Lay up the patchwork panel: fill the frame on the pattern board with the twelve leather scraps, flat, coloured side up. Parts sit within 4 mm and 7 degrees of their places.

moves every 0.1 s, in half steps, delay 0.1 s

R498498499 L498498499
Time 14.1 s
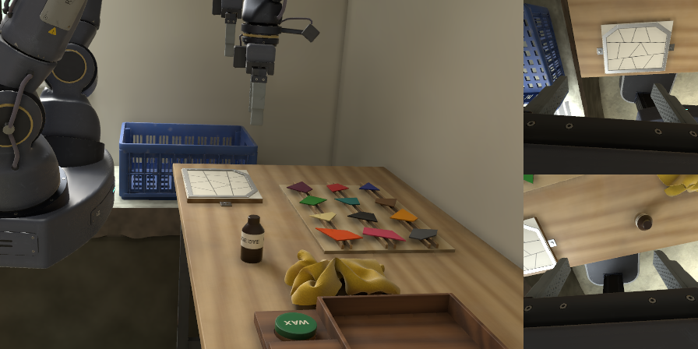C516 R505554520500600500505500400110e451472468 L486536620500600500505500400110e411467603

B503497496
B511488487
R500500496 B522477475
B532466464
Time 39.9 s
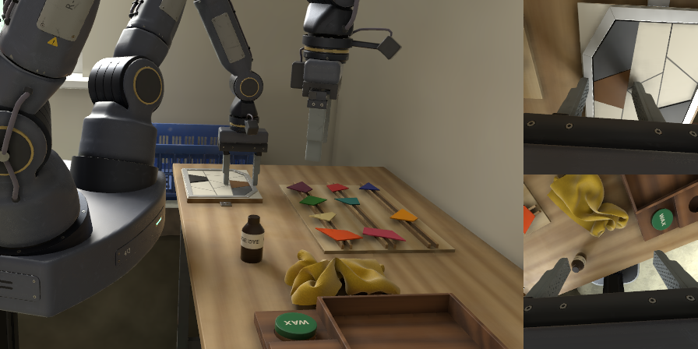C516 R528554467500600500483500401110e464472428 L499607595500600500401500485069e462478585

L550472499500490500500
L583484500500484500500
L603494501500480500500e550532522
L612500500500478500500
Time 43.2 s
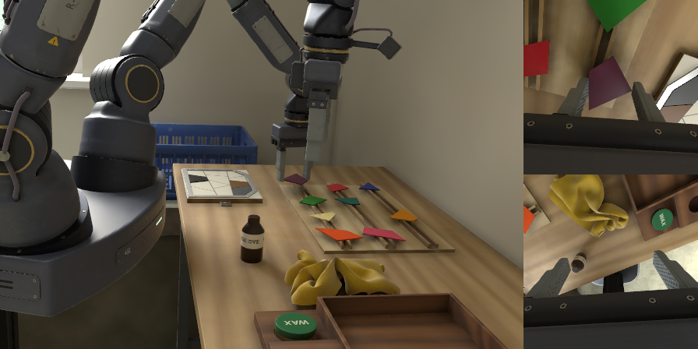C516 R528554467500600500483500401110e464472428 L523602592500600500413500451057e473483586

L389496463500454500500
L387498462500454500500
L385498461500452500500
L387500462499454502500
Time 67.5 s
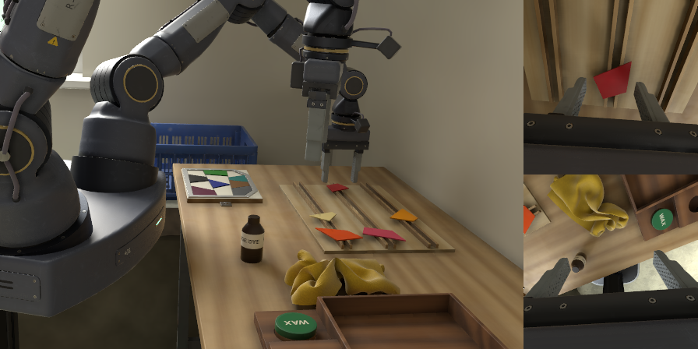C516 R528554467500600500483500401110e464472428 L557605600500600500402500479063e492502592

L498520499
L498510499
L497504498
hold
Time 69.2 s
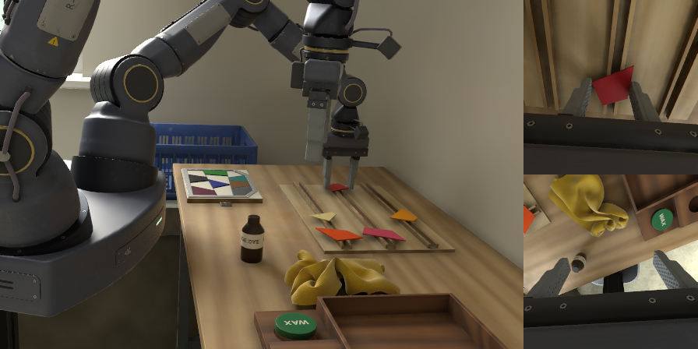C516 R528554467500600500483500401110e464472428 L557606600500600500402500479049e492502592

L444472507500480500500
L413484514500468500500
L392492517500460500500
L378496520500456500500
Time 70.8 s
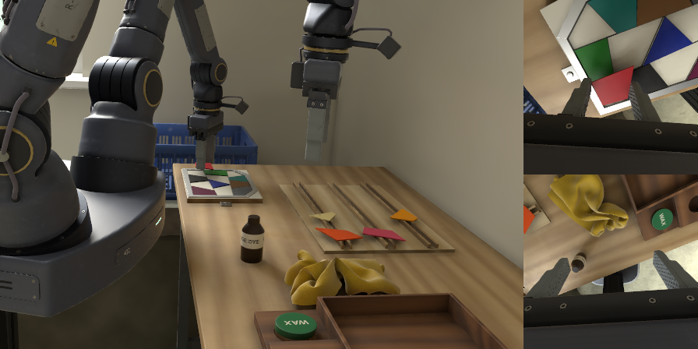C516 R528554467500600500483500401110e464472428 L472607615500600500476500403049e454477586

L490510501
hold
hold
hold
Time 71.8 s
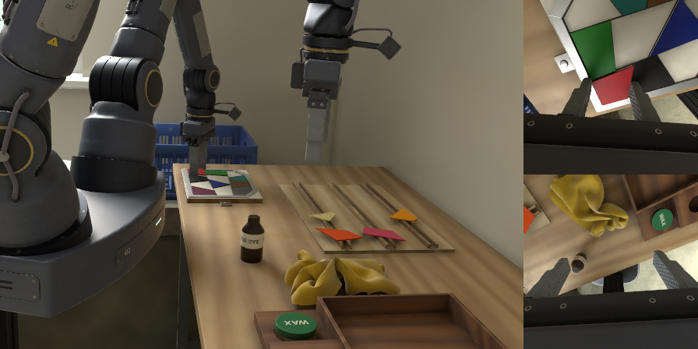C516 R528554467500600500483500401110e464472428 L471608615500600500478500402049e454478588

hold
hold
L497498498501502498505
hold
L498498499500500500500
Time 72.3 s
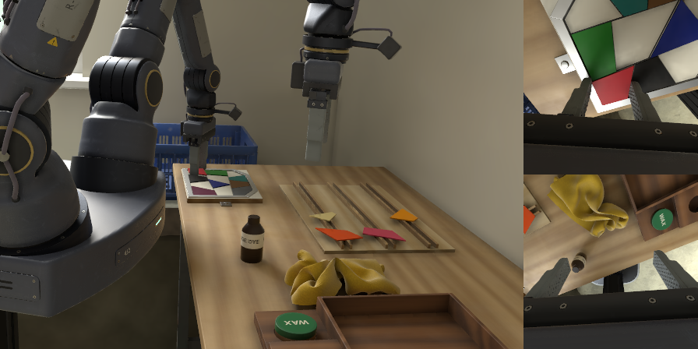C516 R528554467500600500483500401110e464472428 L471608615500600500477500403049e454478588

hold
hold
hold
hold
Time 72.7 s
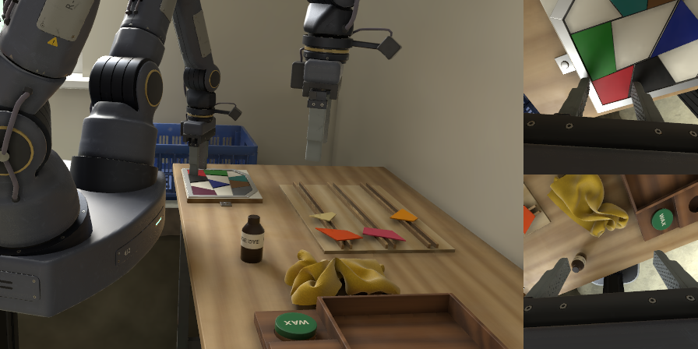C516 R528554467500600500483500401110e464472428 L471608615500600500477500403054e454478588

hold
L498482496
L502468494
L520466480
L542474460
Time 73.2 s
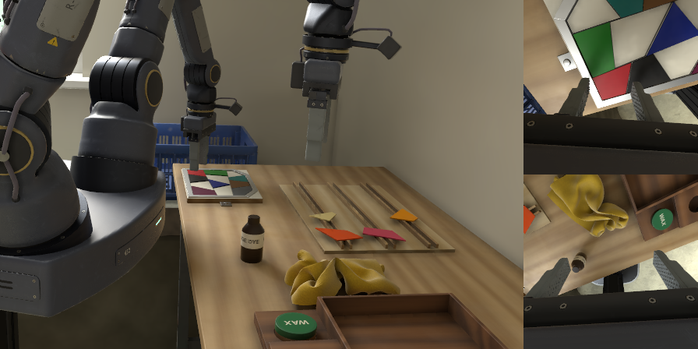C516 R528554467500600500483500401110e464472428 L473604614500600500477500403054e453475584

L569484440
L586492424500502500500
L597498414
L602498410
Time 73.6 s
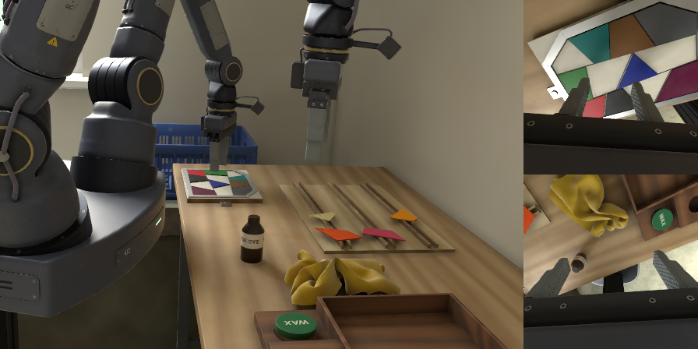C516 R528554467500600500483500401110e464472428 L492602597500600500476500403054e458474580

L601498412e543512503
L602498410
L597498414499502497500
L599498411
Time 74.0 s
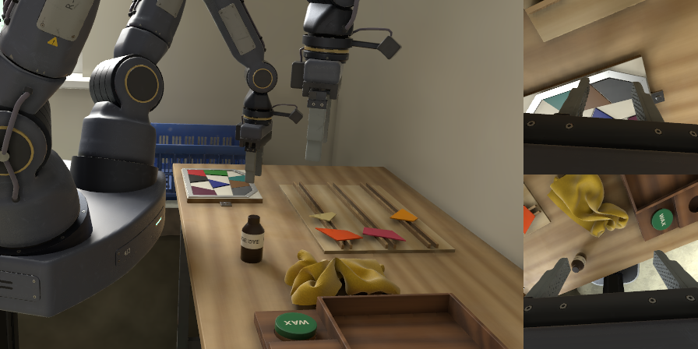C516 R528554467500600500483500401110e464472428 L511602582500600500475500403054e469477580

L598498413
L601498412500500500500
L599498414
L602498410500502500500
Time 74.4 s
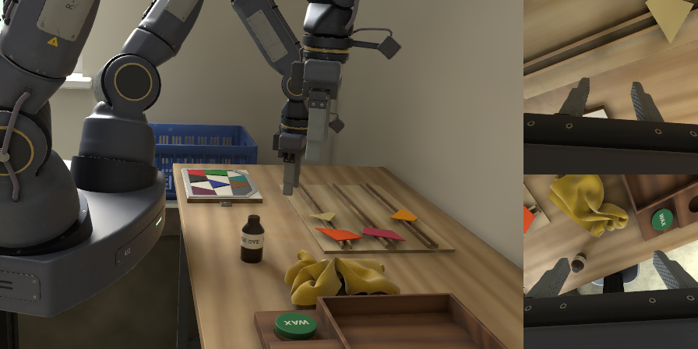C516 R528554467500600500483500401110e464472428 L532602564500600500475500403054e484482576

L599498414
L601498412
L597498414498502499500
L597500414
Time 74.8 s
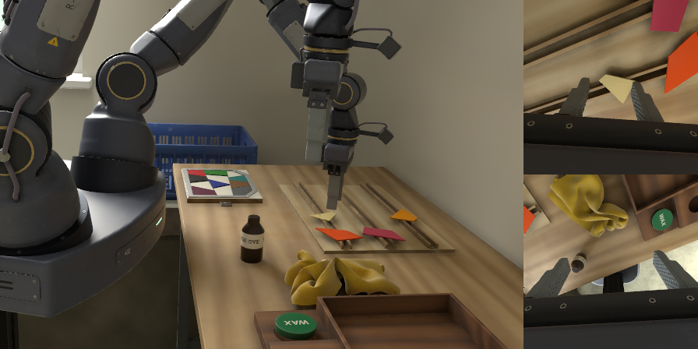C516 R528554467500600500483500401110e464472428 L553602546499600500474500403054e499491568

L596502416e568556453
L590504422501502498500e562558451
L564508444
L540510464
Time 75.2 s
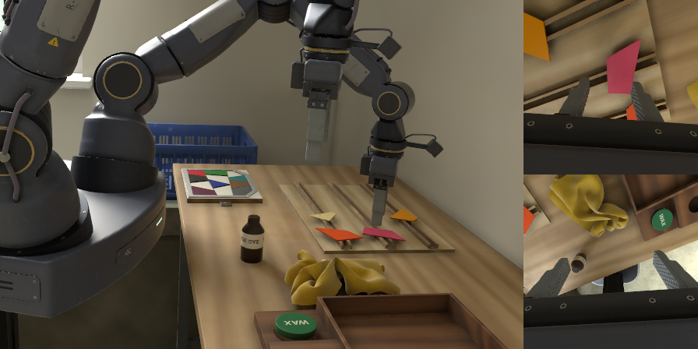C516 R528554467500600500483500401110e464472428 L572603530499600500473500404054e512501558

L517506485
hold
L499500502
hold
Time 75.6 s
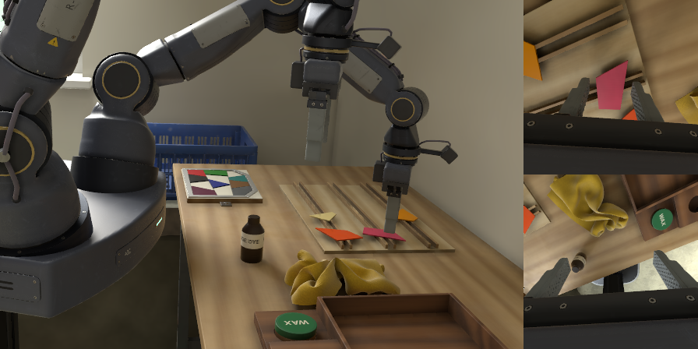C516 R528554467500600500483500401110e464472428 L574604528500600500473500404054e513503556

hold
L498498499
L498504499
L498514499
L497520501
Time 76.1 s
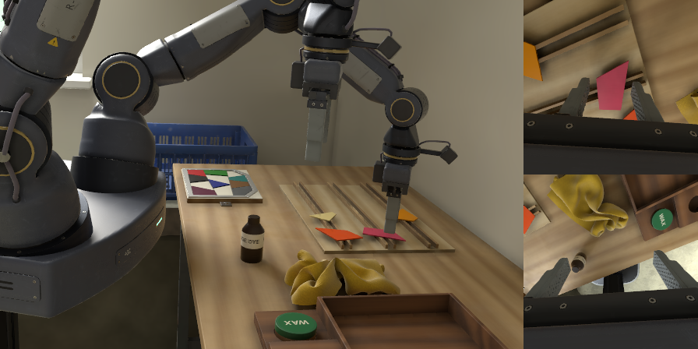C516 R528554467500600500483500401110e464472428 L574605528500600500473500404054e514504556

L497516501
L497508501
hold
L498500499
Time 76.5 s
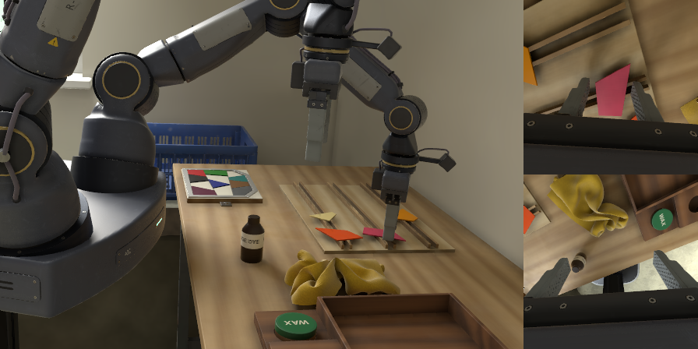C516 R528554467500600500483500401110e464472428 L574608529500600500473500404054e515505556

hold
hold
L498498499500500500485
hold
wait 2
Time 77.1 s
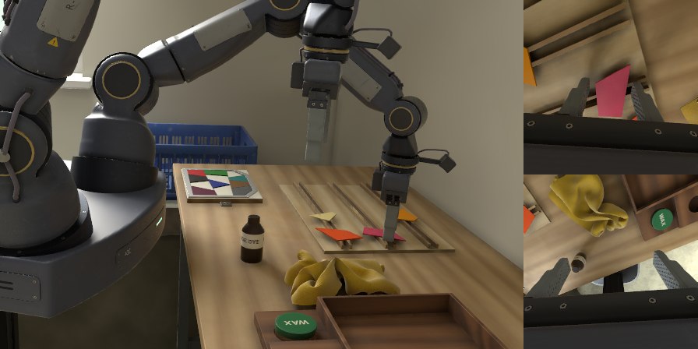C516 R528554467500600500483500401110e464472428 L574608529500600500473500404046e515506556

hold
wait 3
L497484501
L493470503500496500500
L474464514500484500500
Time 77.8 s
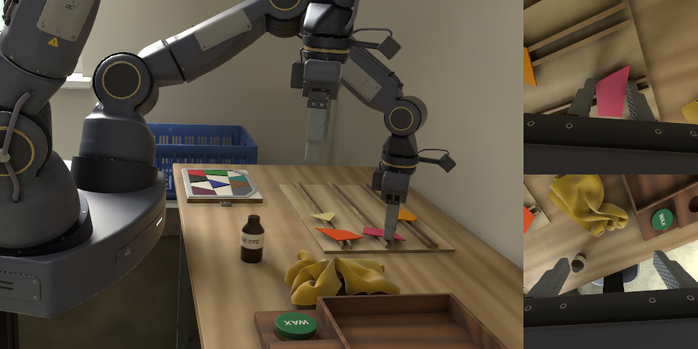C516 R528554467500600500483500401110e464472428 L573606529500600500473500404041e514504557

L452472531500470500500
L426484550500452500500
L406492563500436500500
L394496570500430500500
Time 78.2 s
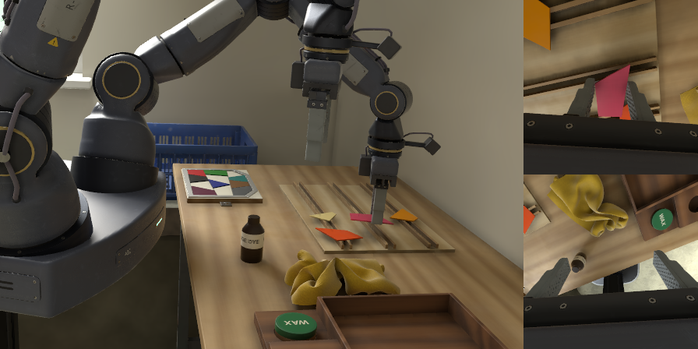C516 R528554467500600500483500401110e464472428 L560602538500600500505500400041e504493561

L391498571500428500500
L391498571500430500500
L390498573500428500500
L394498570499430502500
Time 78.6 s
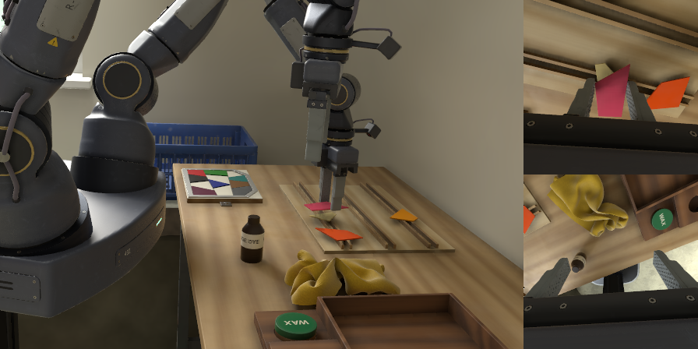C516 R528554467500600500483500401110e464472428 L537602553501600500554500416041e490481566

L392498569499428502500
L394498570500430500500
L390498573502428501500
L391500571502430501500
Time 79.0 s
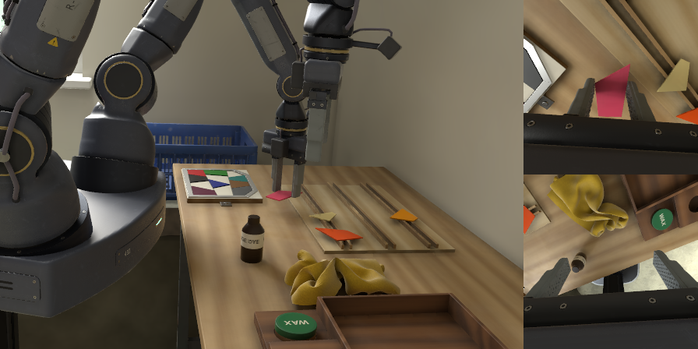C516 R528554467500600500483500401110e464472428 L518602566501600500585499448041e476475569

L392502569499430502500
L394508570500430500500
L404514565500436500500
L428522547502454501500
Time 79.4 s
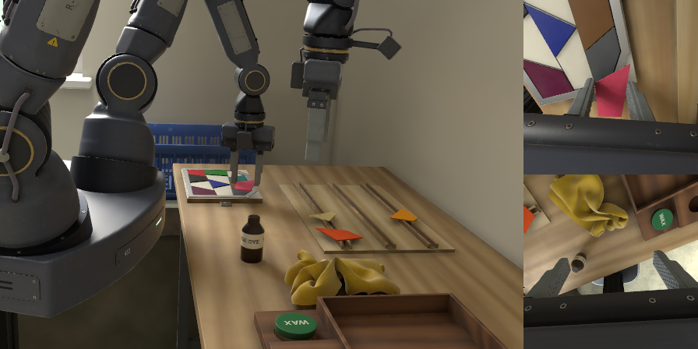C516 R528554467500600500483500401110e464472428 L496603581501600500600499495041e466472572

L453528529501472503500
L478522512502486501500
L492512505
L498502499500500500500
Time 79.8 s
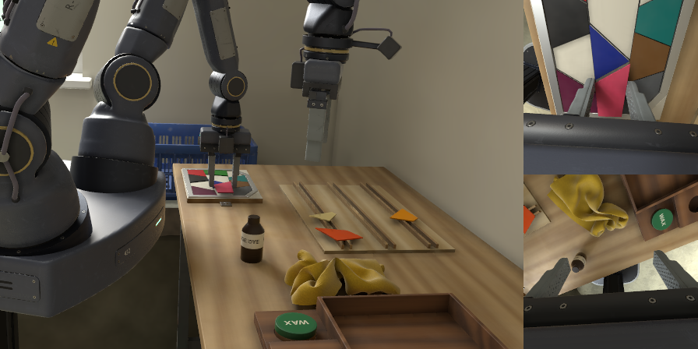C516 R528554467500600500483500401110e464472428 L488608586500600500599500515041e469474575

L498500499
hold
hold
hold
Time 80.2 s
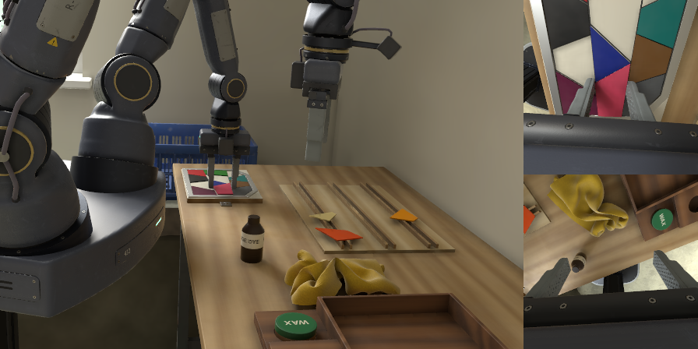C516 R528554467500600500483500401110e464472428 L488608586500600500599500514041e469475575

hold
hold
L498500499500500500505
hold
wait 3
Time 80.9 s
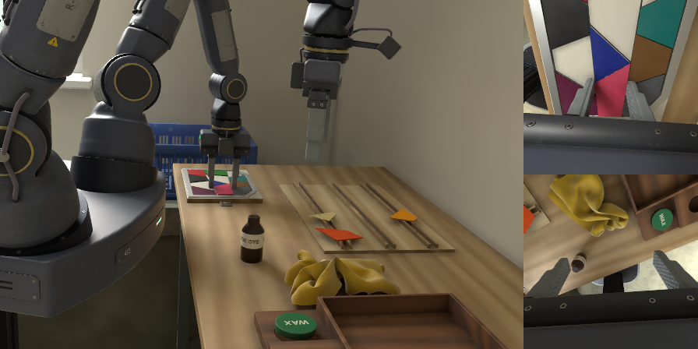C516 R528554467500600500483500401110e464472428 L488609586500600500599500514045e469475575

hold
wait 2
L499482497501502498522
L503468495501504498500
L516466479500516500500
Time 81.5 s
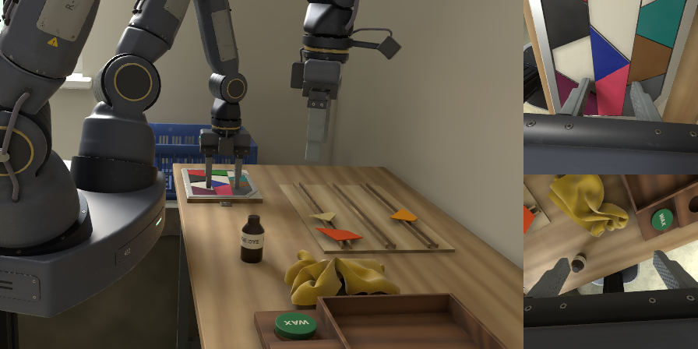C516 R528554467500600500483500401110e464472428 L489606586500600500599500514067e466473573

L535474460500530500500
L559484436500550500500e511498490
L575492419500564500500
L580496411500570500500
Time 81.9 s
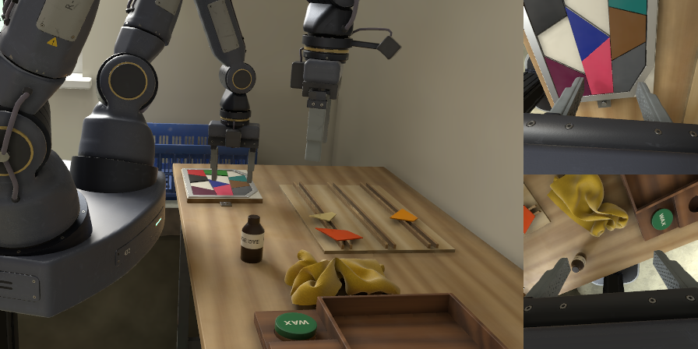C516 R528554467500600500483500401110e464472428 L498602576500600500599500487068e468472571

L583498406500574500500
L583498406500574500500
L585500407498574499500
L584498409498572499500
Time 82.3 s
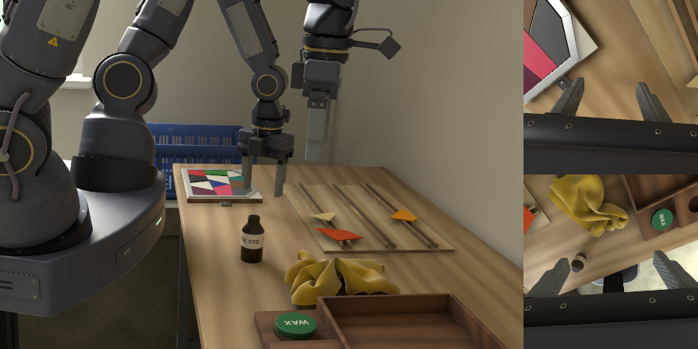C516 R528554467500600500483500401110e464472428 L515602558500600501579501439068e480475566

L585498407498574499500
L584498409500572500500
L583500410500570500500
L581502409498570499500
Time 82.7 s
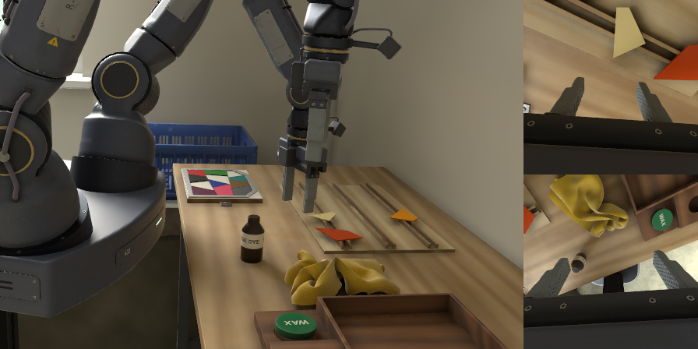C516 R528554467500600500483500401110e464472428 L536602536499600500532501405068e493482560

L573506418499564497500
L555508440499548497500
L535510460500530500500
L514506485500514500500
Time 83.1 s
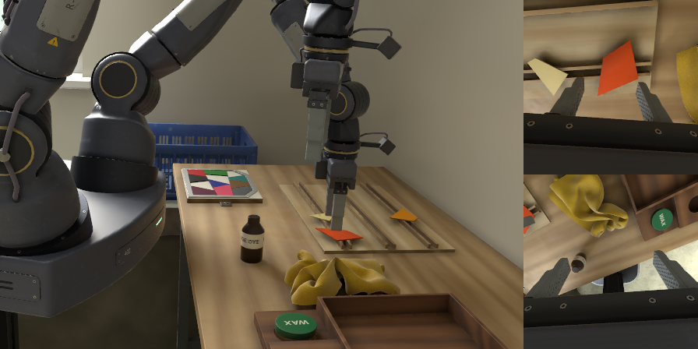C516 R528554467500600500483500401110e464472428 L547603524500600500498500400068e503489555

hold
hold
hold
hold
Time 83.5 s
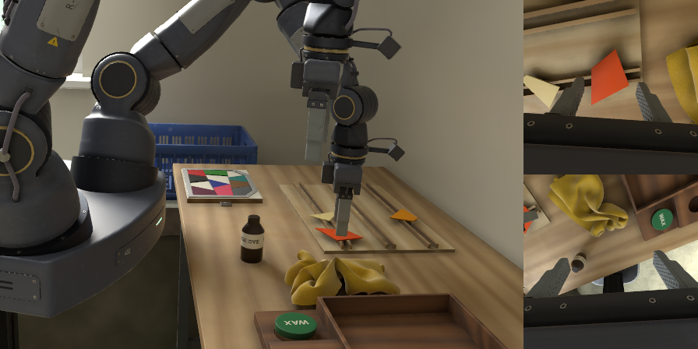C516 R528554467500600500483500401110e464472428 L548604523500600500494500400068e504490555

L497512501
L497522501
L497522501
L498512499
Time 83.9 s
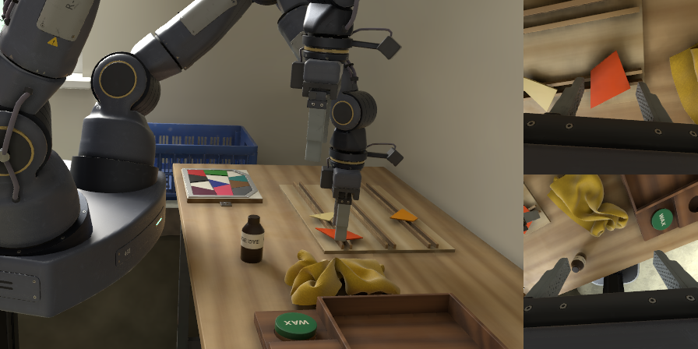C516 R528554467500600500483500401110e464472428 L548607523500600500494500400068e505491554

hold
L498500499
hold
hold
L500498500500498500485
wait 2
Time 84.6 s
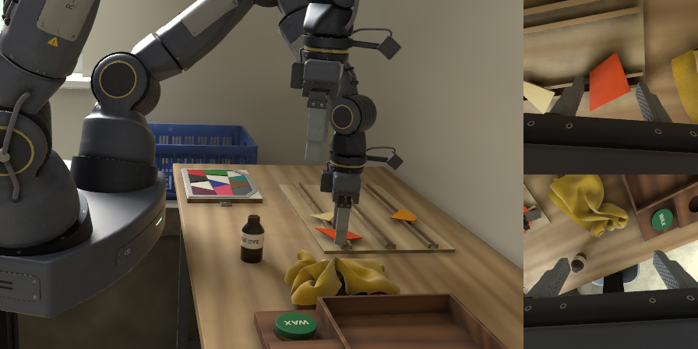C516 R528554467500600500483500401110e464472428 L549608523500600500495500400068e506492554

hold
hold
hold
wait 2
L497484501
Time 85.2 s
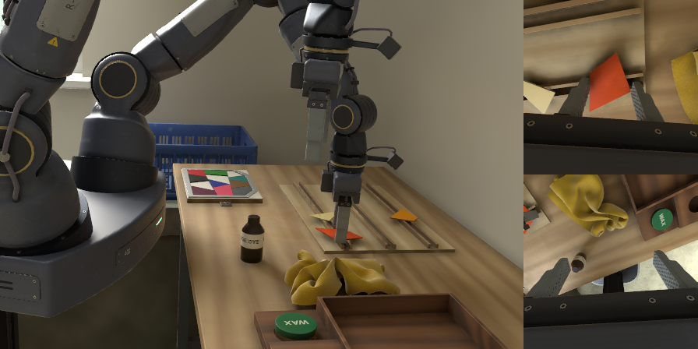C516 R528554467500600500483500401110e464472428 L549608523500600500495500400055e506492554

L492470505500496500500e484486514
L480466520500480500500
L465474544500458500500
L445484572500434500500
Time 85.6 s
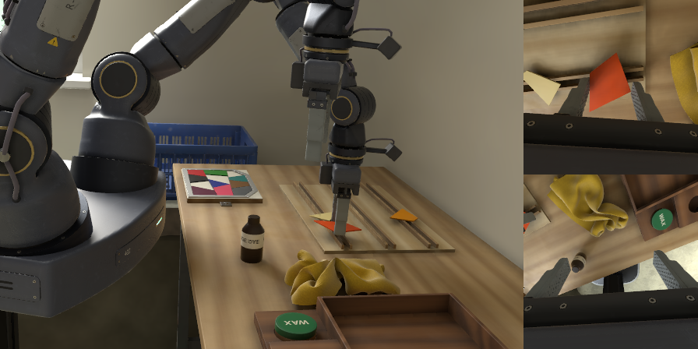C516 R528554467500600500483500401110e464472428 L545603527500600500509500400055e500487557

L430492593501414498500
L420496603500404500500
L419498605500404500500
L418498607500402500500
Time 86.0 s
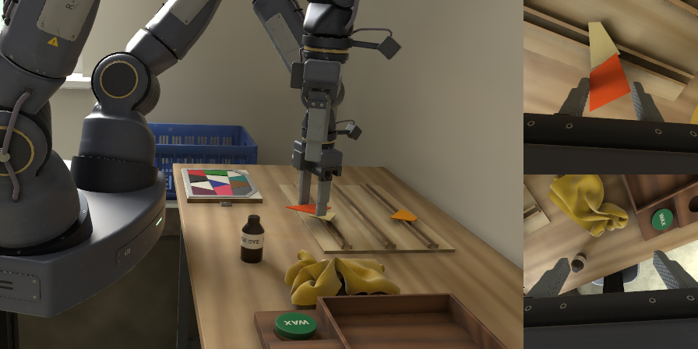C516 R528554467500600500483500401110e464472428 L532602545500600500561500421055e488479563

L420498603500404500500
L420498603500404500500
L421500602502404501500
L420500603502404501500
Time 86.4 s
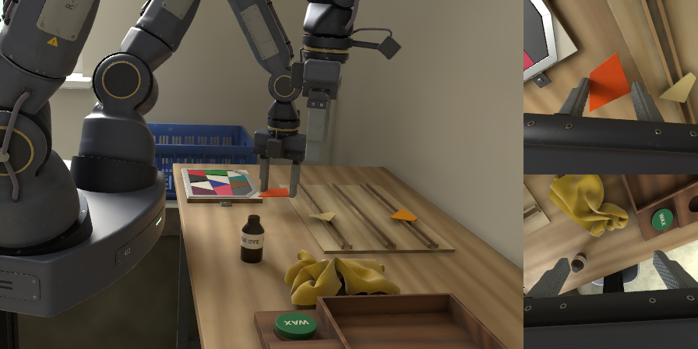C516 R528554467500600500483500401110e464472428 L516602566501600500598499478055e476474568

L419498605500402500500
L419498605500402500500
L422502605500404500500
L424508601502408501500
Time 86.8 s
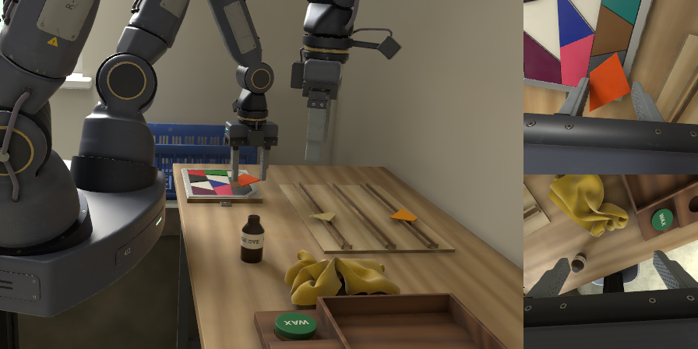C516 R528554467500600500483500401110e464472428 L499602588501600500589500547055e468473572

L428514594502414501500e494514532
L445524569500436500500
L463528543500460500500
L483522520502480501500
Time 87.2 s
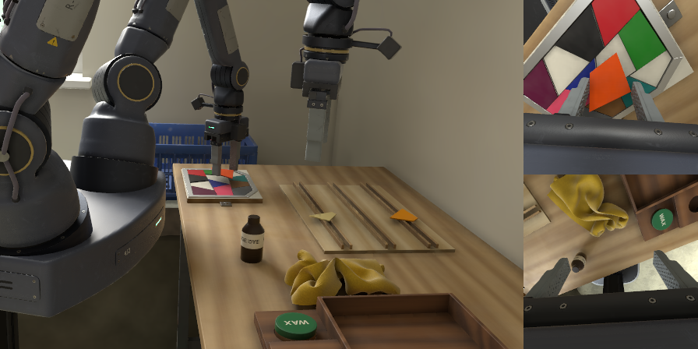C516 R528554467500600500483500401110e464472428 L486607606500600499550500587055e469476579

L495512504502494501500
hold
hold
L498498499
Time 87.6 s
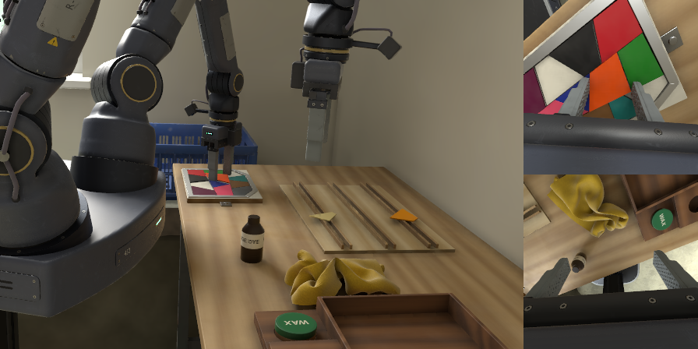C516 R528554467500600500483500401110e464472428 L485608607500600500547500588055e470478580

hold
hold
hold
L500498500
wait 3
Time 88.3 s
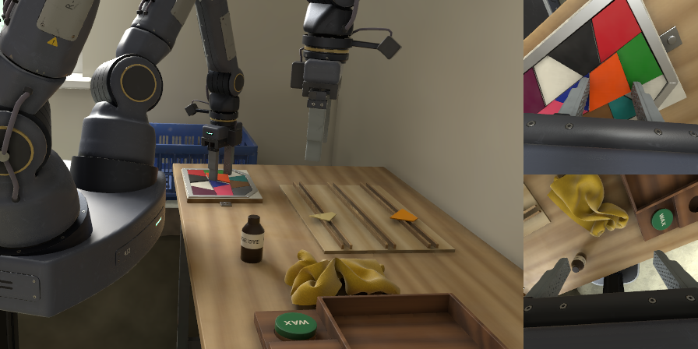C516 R528554467500600500483500401110e464472428 L486608607500600500547500588055e470478580

hold
L497500498
hold
hold
hold
hold
L498498499500500500505
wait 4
